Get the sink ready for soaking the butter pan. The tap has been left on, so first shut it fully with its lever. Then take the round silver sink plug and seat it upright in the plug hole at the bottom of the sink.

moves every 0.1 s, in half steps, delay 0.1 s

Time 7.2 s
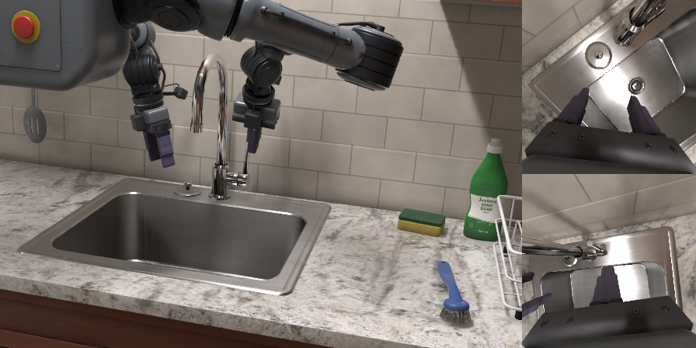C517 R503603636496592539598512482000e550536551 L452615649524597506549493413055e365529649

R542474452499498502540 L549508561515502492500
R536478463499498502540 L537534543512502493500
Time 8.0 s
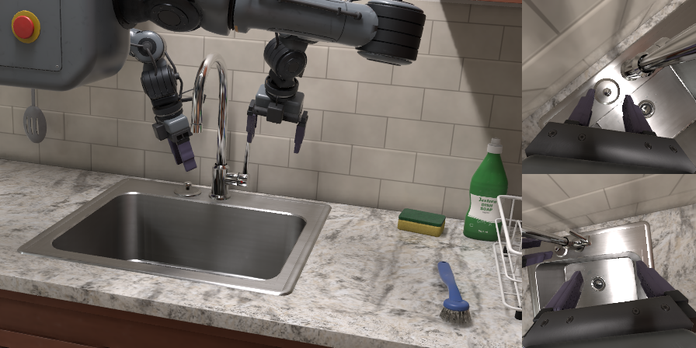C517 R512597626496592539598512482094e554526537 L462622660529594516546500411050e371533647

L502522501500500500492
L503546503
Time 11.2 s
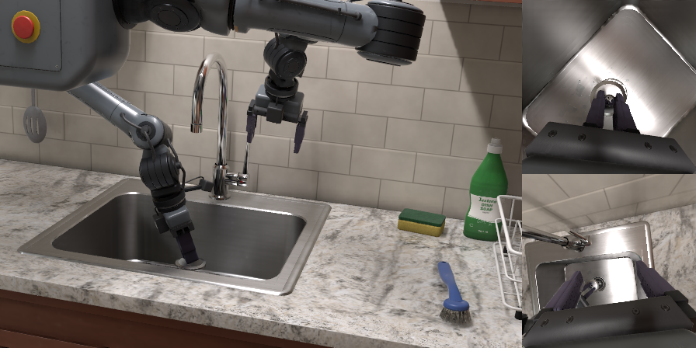C517 R512597626496592539598512482094e554526537 L471663610531594511534500406019e387559629

L502554488e500536471
L499538498500502500500e494530479
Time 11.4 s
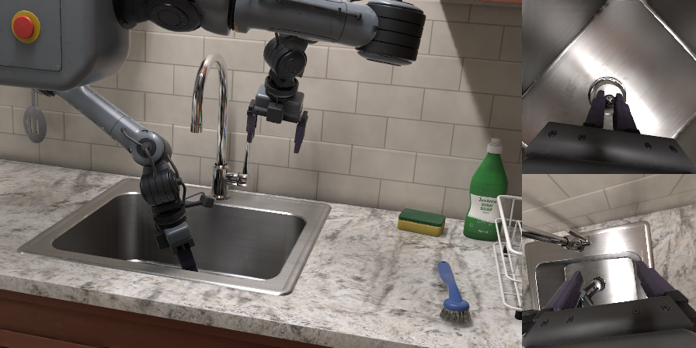C517 R513597626496592539598512482094e554526537 L471670608531594511532500405019e389563624

L498520501500502500500
hold
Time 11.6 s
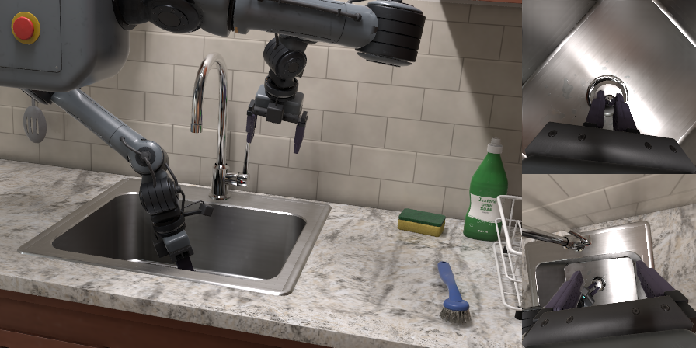C517 R512597626496592539598512482094e554526537 L471674608531594511532500405019e389566622

L500500500
hold
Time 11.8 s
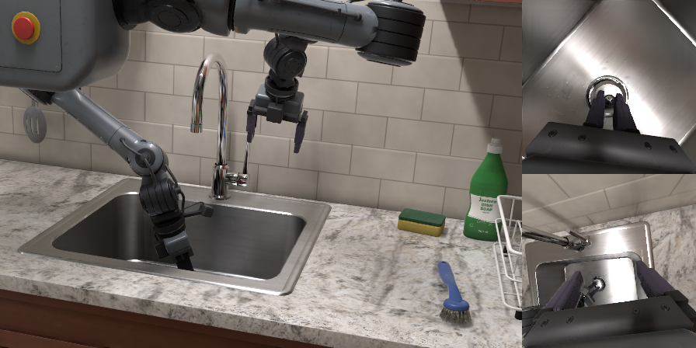C517 R512597626496592539598512482094e554526537 L471674608532594510531500405019e389567621

hold
hold
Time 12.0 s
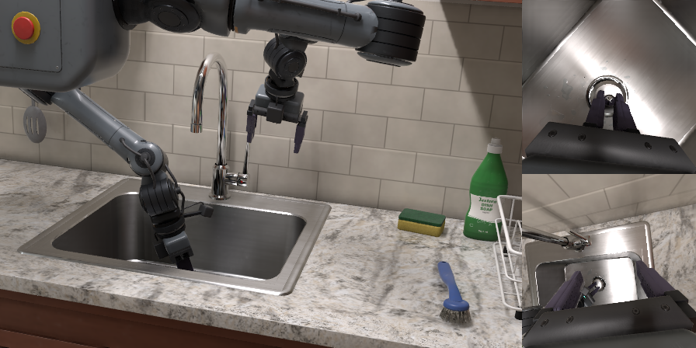C517 R512597626496592539598512482094e554526537 L471674607532594510532500405019e389567621

L500508500
L498518499e495514488
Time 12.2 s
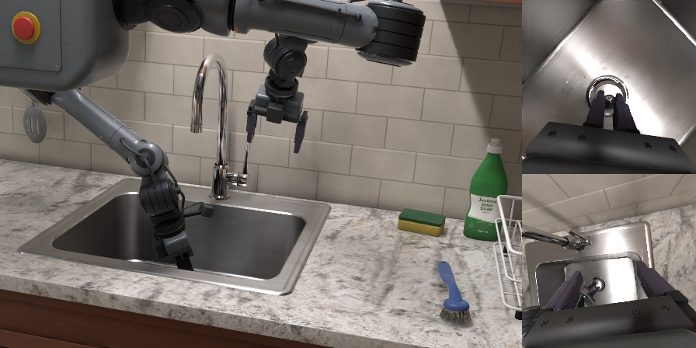C517 R512597626496592539598512482094e554526537 L471674608532594510532500405019e389567621

L498522499e493520483
L498520499e494518486
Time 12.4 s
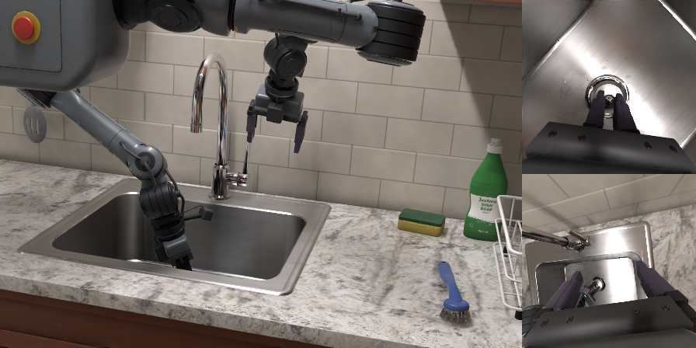C517 R513597626496592539598512482094e554526537 L471677607532594510531500405019e388568620

L500516500
L499510502
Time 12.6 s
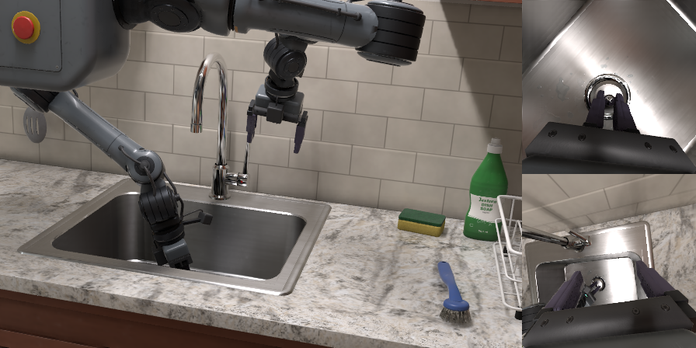C517 R513597626496592539598512482094e554526537 L471679607532594510532500405019e388570618

L500504500
L500504500
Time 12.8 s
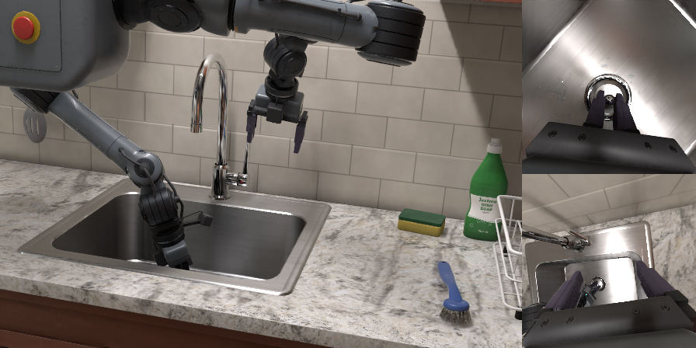C517 R512597626496592539598512482094e554526537 L471679608532594511532500405019e388571618

hold
hold
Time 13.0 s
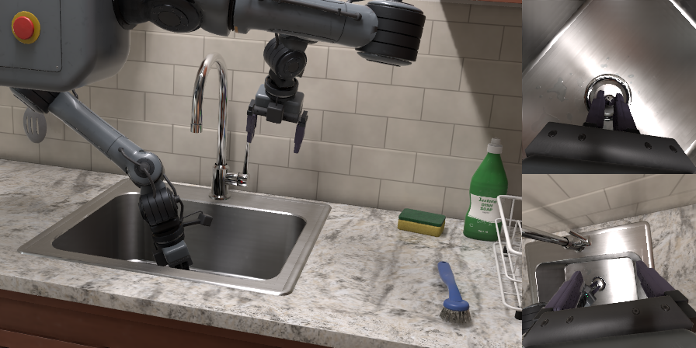C517 R512597626496592539598512482094e554526537 L471679608532594511532500405019e388571618

L500500500
hold
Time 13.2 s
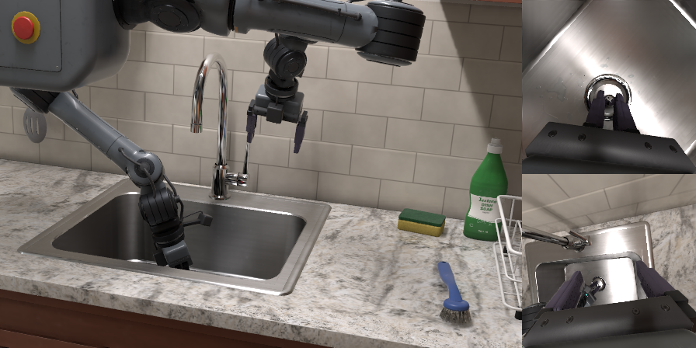C517 R512597626496592539598512482094e554526537 L471679608532594511532500405019e388571618

hold
hold
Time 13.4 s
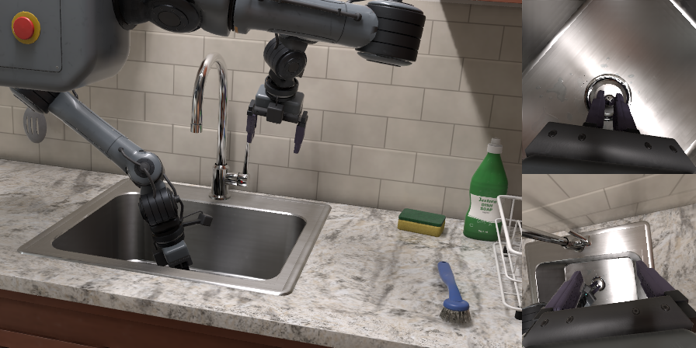C517 R512597626496592539598512482094e554526537 L471679608532594511532500405019e388571618

L500500500500500500515
hold
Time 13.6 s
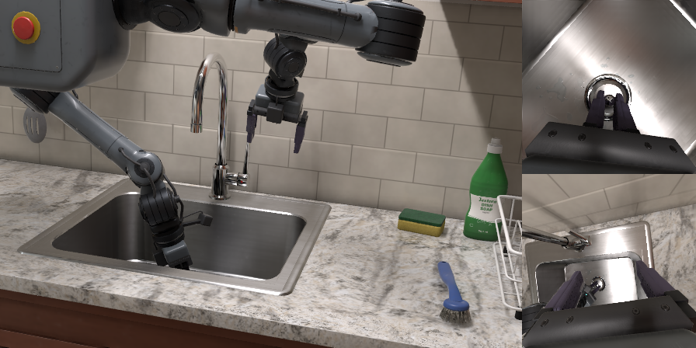C517 R512597626496592539598512482094e554526537 L471679608532594511532500405019e388571618

hold
hold
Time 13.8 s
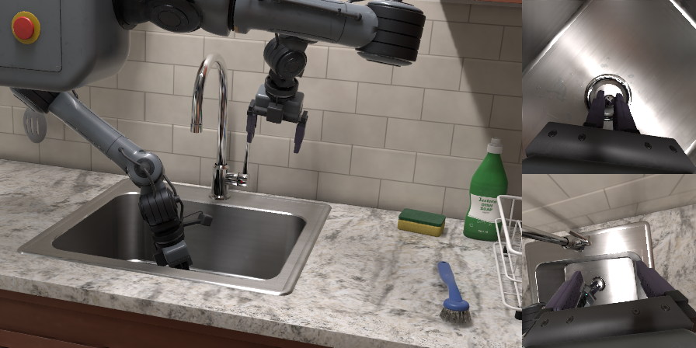C517 R512597626496592539598512482094e554526537 L471679608532594511532500405019e388571618

hold
hold
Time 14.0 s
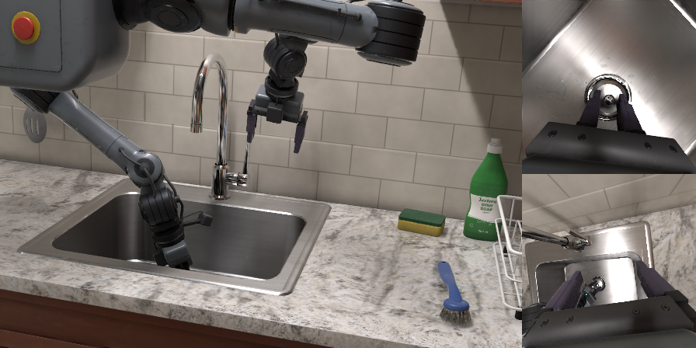C517 R512597626496592539598512482094e554526537 L471679608532594511532500405034e388571618

L500490500
L498466499
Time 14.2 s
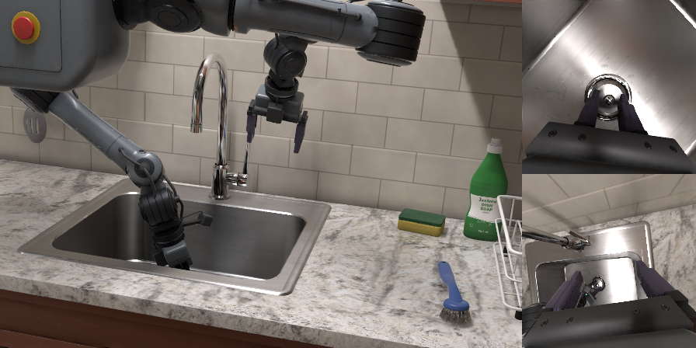C517 R513597626496592539598512482094e554526537 L471679607532594510532500405034e388570618

L490440499500500500540
L476418495500500500540
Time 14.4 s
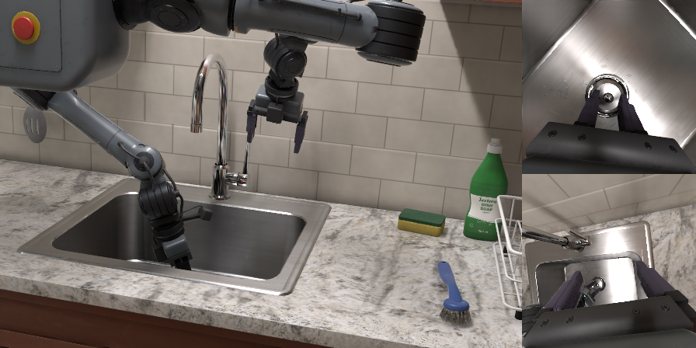C517 R513597626496592539598512482094e554526537 L470674607532594510532500405041e387569620

L463406491500500500540
L452406488500500500531
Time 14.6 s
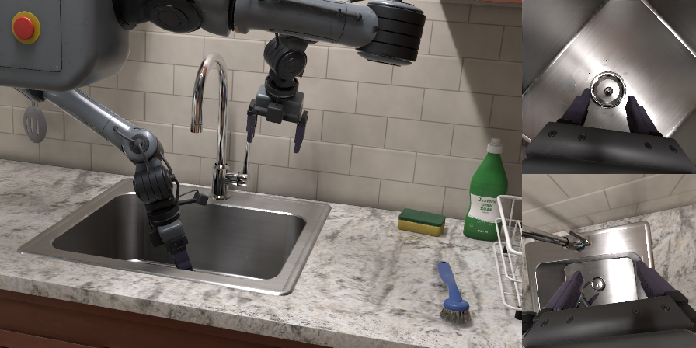C517 R513597626496592539598512482094e554526537 L467664606532594511531500405070e383566625

L448414486
L450426487
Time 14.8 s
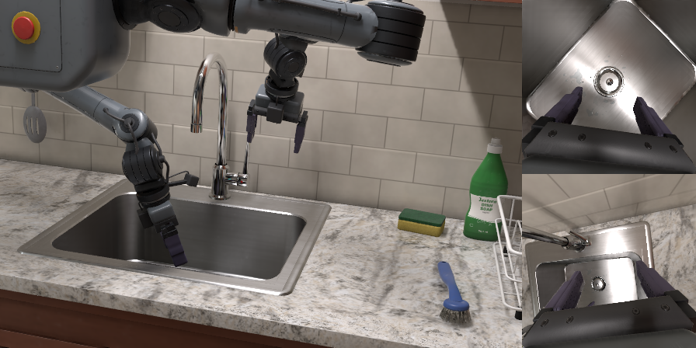C517 R512597626495592539598512482094e554526537 L462654605532594511531500405094e377563631

L459440490
L469456493
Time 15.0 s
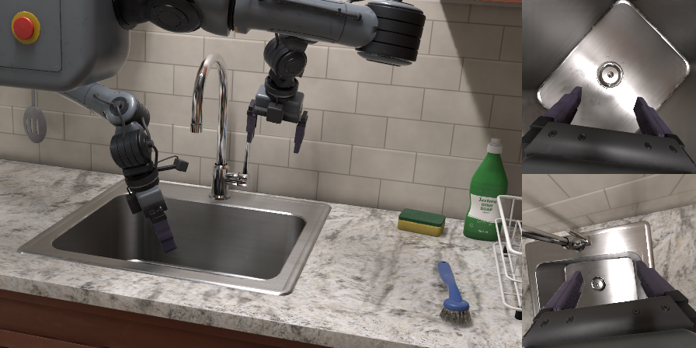C517 R512597626495592539598512482094e554526537 L456646604532594511531500405094e372560635

L479472494
L490488497
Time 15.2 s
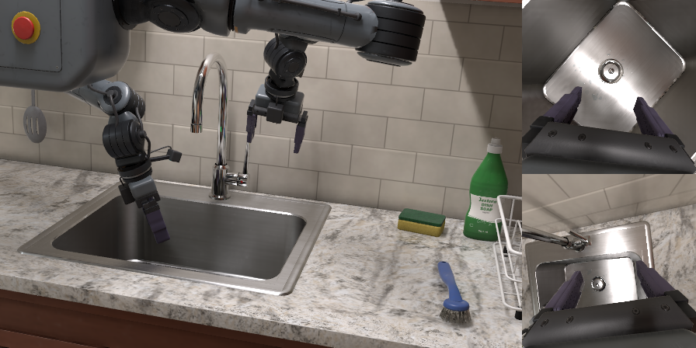C517 R512597626496592539598512482094e554526537 L453642603532594511531500405094e370559636

hold
hold
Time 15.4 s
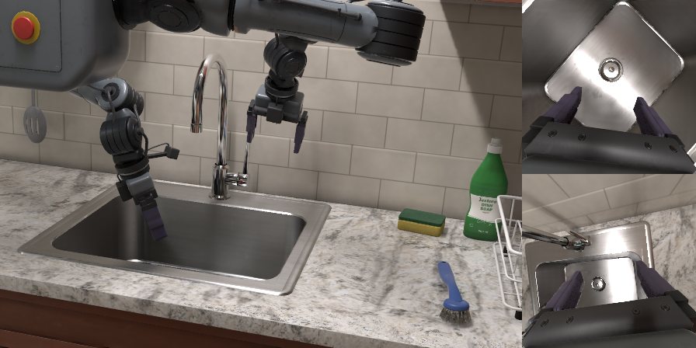C517 R512597626496592539598512482094e554526537 L453641603532594511532500405094e369558637

hold
hold
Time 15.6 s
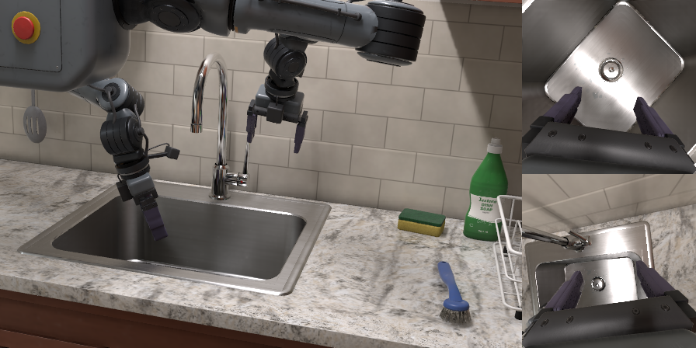C517 R513597626496592539598512482094e554526537 L453641603532594511532500405094e369558637

hold
hold
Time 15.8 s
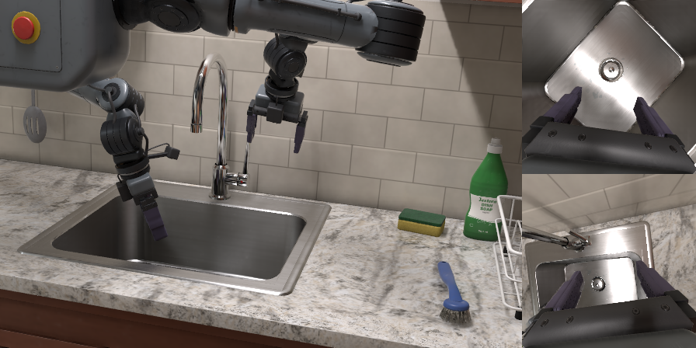C517 R512597626496592539598512482094e554526537 L453641603532594511532500405094e369558637

hold
hold
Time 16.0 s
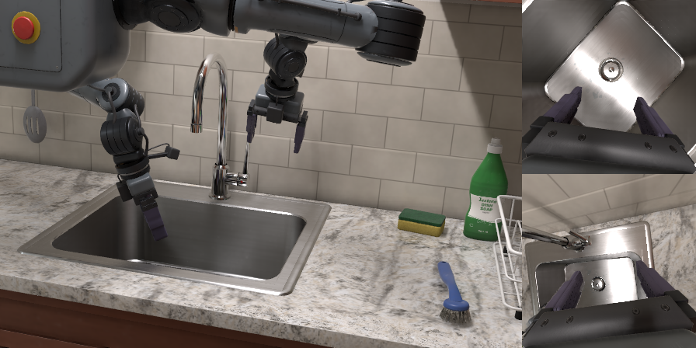C517 R512597626496592539598512482094e554526537 L453641603532594511532500405094e369558637

hold
hold
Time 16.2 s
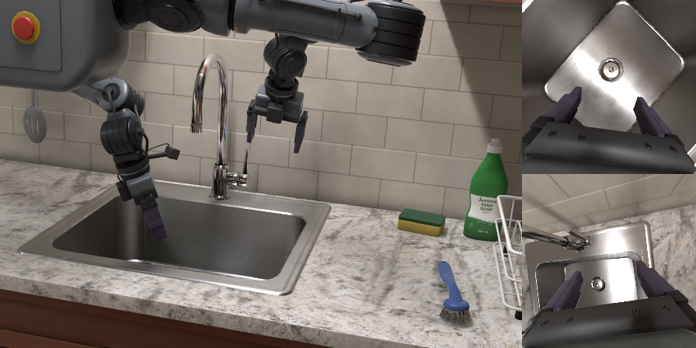C517 R512597626496592539598512482094e554526537 L453641603532594511532500405094e369558637

hold
hold
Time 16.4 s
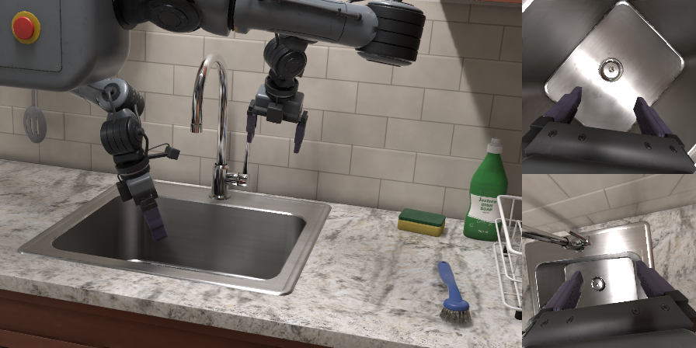C517 R512597626496592539598512482094e554526537 L453641603532594511532500405094e369558637

hold
hold
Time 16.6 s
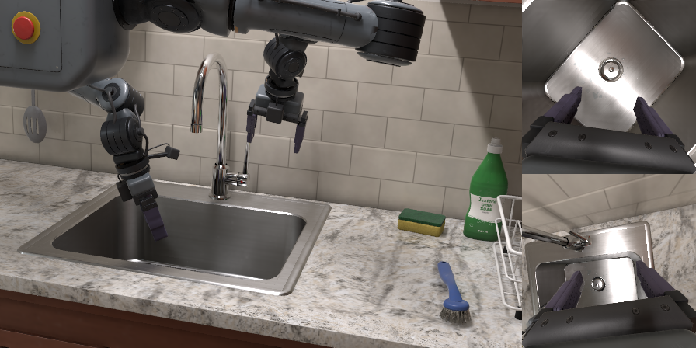C517 R512597626496592539598512482094e554526537 L453641603532594511532500405094e369558637

done
